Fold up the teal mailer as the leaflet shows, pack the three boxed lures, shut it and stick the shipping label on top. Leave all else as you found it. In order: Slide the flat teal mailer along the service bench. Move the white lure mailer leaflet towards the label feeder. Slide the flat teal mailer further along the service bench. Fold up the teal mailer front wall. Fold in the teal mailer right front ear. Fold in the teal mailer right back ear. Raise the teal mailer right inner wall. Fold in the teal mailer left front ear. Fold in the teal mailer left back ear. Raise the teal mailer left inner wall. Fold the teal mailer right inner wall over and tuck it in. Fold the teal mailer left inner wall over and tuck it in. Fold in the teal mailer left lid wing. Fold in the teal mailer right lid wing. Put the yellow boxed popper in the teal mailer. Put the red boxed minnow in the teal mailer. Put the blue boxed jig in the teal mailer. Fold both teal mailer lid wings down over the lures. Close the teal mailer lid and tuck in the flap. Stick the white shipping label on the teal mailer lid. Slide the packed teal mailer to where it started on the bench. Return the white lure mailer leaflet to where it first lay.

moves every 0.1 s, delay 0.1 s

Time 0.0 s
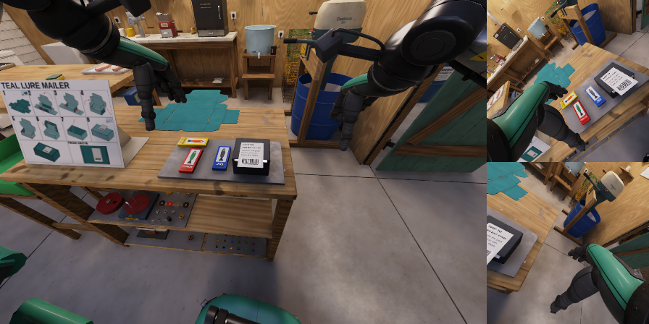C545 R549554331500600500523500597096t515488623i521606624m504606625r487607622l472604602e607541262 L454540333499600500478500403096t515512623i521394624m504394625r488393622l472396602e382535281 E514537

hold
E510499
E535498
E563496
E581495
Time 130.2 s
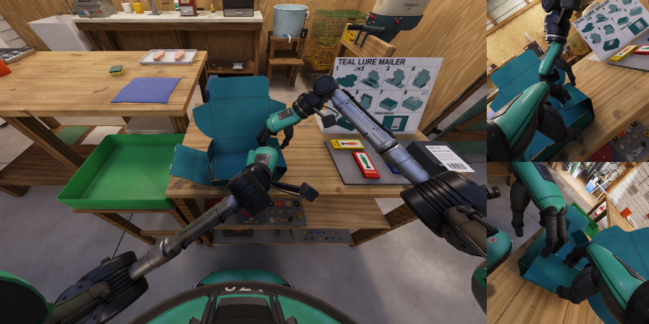C550 R521599351498600503400498502050t515514624i524579625m506579625r490540566l479539560e590570284 L511598327522593530478535409053t515487624i524419625m507420625r490460566l478461559e422599256 E500546

R486503497505516499500i500501500 L442491505500517498500i500504499m500503499r500500499
R488504497505516499500i500499500 L443492504501517499500t500502500i500501500m500501500r500501500
R488506497505516499500 L442492504502517499500t500499500i500502500m500502500r500501500
R489509497505516499500e504504493 L443493504503517498500t501491498i499506499m500505499r500500499l501500499
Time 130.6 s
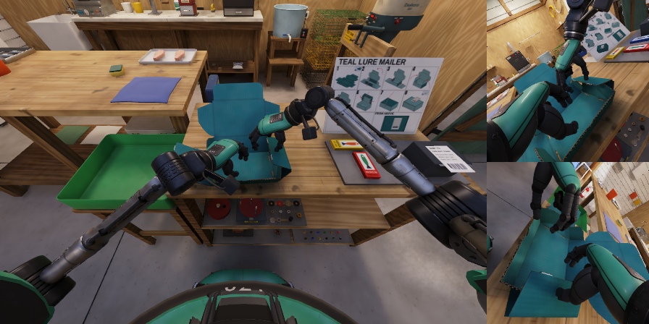C550 R516600350502600510402500522053t514512624i524581625m506580625r490540566l479539560e591572281 L490595328530592524459535416039t515480624i524426625m506426625r490460566l478461559e399589251 E500546

R490513496504515499500t503502501 L446494505504516497500t500499500i500501500m500501500r500499500l501500500
R492517497504514500500t506502501 L450496506504515497500t500496500i500502500m500502500
R493521497503512500500t509501501 L455497507504512498500t499503501i500499501m500498501e471442486
R495525498502511500500t511497501 L458499508504510498500m500499500e484463485
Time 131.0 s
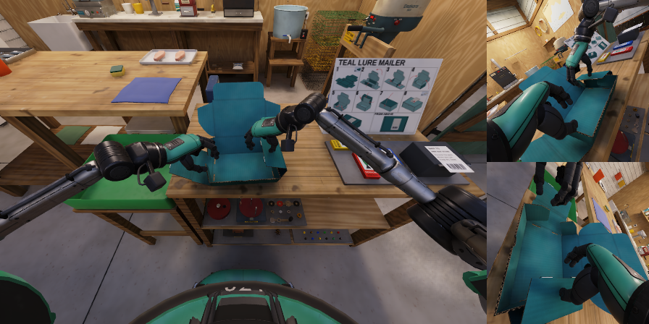C550 R512601350506598517410499543049t508517623i524580625m506580625r490540566l479539560e592573280 L469592329538590521441541430033t515477624i524429625m506429625r490460566l479461559e376562244 E500546

R496528498502510500500t511492502 L460502507505510497500i500499500e495490483
R499534498t510485503 L457504507507511496500e506524476
R503541498t509480504 L452509505508512494500
R501501502500500500500t511480504i500498500m500498500 L501501503500500500500
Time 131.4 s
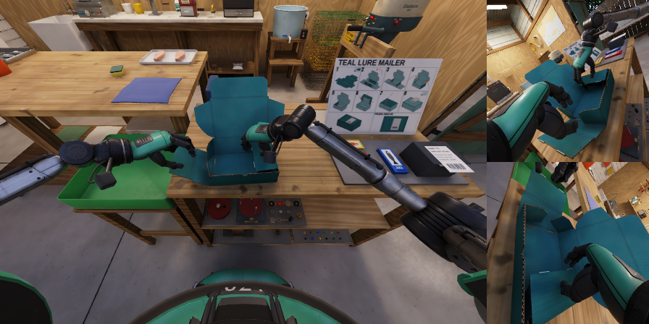C550 R509604350509597521416496554038t512527621i524580625m506580625r490540566l479539560e590577279 L451592332544587522433549443034t515478624i523429625m506428625r490460566l479461559e373557237 E500546

R501501505t514477505 L523498504
Rt512479502
hold
Rt498490500
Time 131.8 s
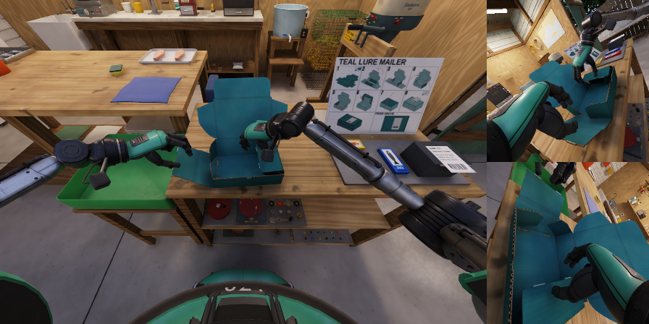C550 R508603350509597521416496554051t525512625i524579625m506579625r490540566l479539560e589576279 L451592331544587522433548443035t515478624i523428625m506428625r490460566l479461559e373557235 E500546

Rt496491500
R503506500t498493500
Rt497495500
R503505501t496496500
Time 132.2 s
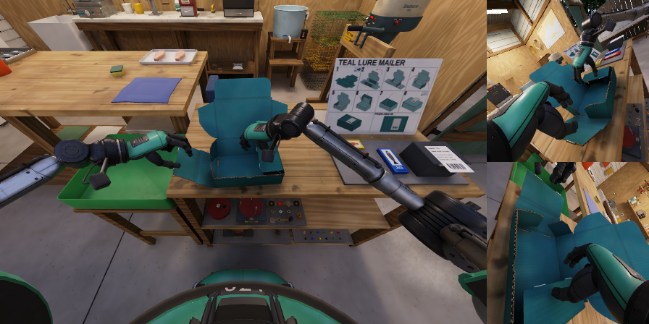C550 R508603350509597521416496554054t522510625i524579625m506578625r490540566l479539560e590576279 L451592332544587522433549444035t515478624i523428625m506428625r490460566l479461559e373557236 E500546

R503504501t494497499
R503503501t493498499
R502503501t492500499
R502503501t493503500
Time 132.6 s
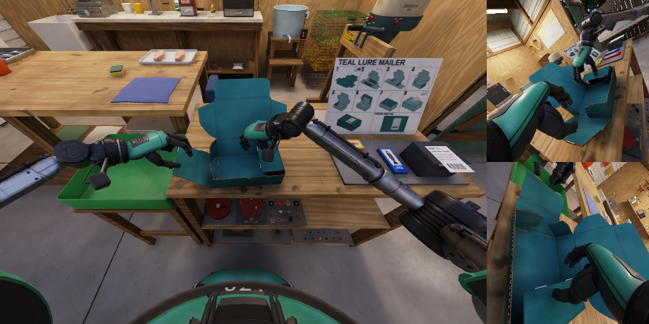C550 R508603350509597520416496554056t519508625i524579625m506578625r490540566l479539560e589576280 L451592332544587522433549444035t515478624i523428625m506428625r490460566l479461559e373557236 E500546

R501502501t495505500
Rt497506500
Rt498506500
Rt500506500
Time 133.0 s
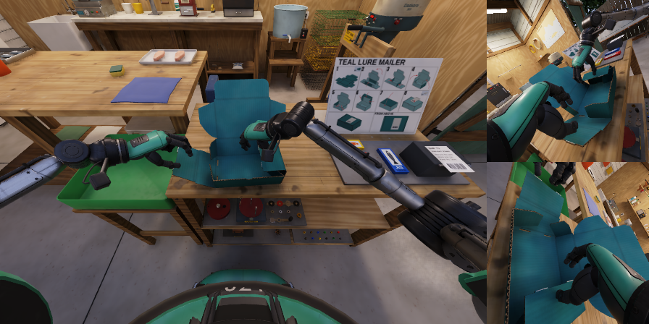C550 R508602349509597521416496554054t512510624i524579625m506578625r490540566l479539560e589576279 L451592331544587522433549444035t515478624i523428625m506428625r490460566l479461559e373557236 E500546

R500499501t501504500i500502500m500502500
R497491501t502503500
R494482499t503502500
R491474496t503502500
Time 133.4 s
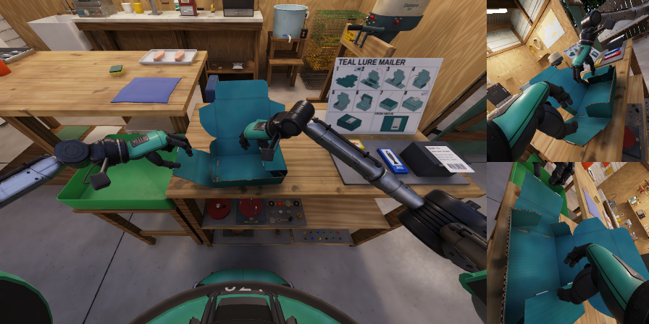C550 R507601350509597521416496554051t512514624i524580625m506580625r490540566l479539560e589576280 L451592331544587522433549443035t515478624i523428625m506428625r490460566l479461559e373557235 E500546

R492474492499502500500t502495500i500504500m500504500
R498485488496509500500t501489500i500510500m500510500
R503496486493515501500t500484500i500514500m500514500
R506501485492517501500t500483500i500515500m500516500
